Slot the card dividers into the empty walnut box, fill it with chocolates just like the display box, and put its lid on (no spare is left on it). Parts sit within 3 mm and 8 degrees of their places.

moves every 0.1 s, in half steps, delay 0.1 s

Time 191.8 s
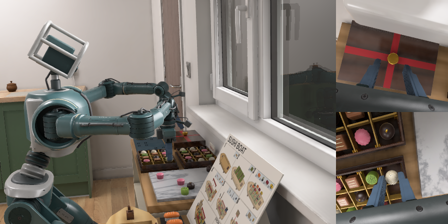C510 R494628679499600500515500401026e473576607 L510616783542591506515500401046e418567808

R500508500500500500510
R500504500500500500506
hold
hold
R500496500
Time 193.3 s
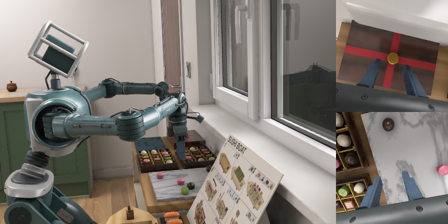C510 R508619651505600501515500401042e466572588 L510616783541591506515500401046e418567808

R555502393500500494500
R556502391500500494500
R556500391500500494500
R555502393e480498476
R551508404500500496500e486496486
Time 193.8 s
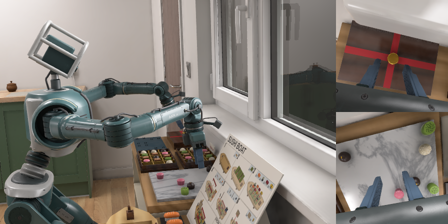C510 R525619619511599502515501401042e457573576 L510616783542591506515500401046e418567808

R545516417500500496500
R530524448
R516526478
R506518496
hold
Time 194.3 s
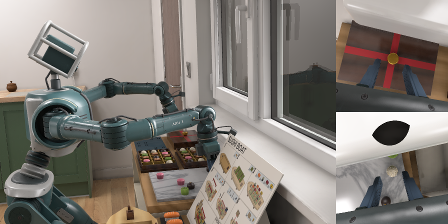C510 R533624604513599503515501401042e457575575 L510616783542591506515500401046e418567808

hold
hold
R502514501501500498497
R504530502501500498496
R504532502
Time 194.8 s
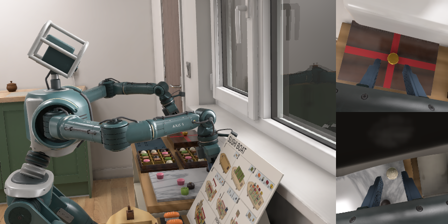C510 R533627604514599503515501401038e457575575 L510616783542591506515500401046e418567808

R504524502500500500497
R502514501
R502508501500500500497
hold
R500500500500500500497
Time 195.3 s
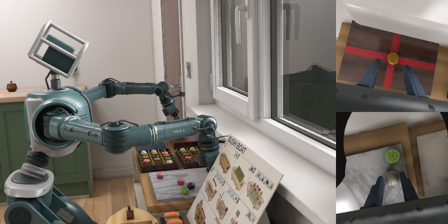C510 R534631604514599503515501401032e457578575 L510616783542591506515500401046e418567808

hold
R500500500500500500497
hold
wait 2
R500498500
R497484501
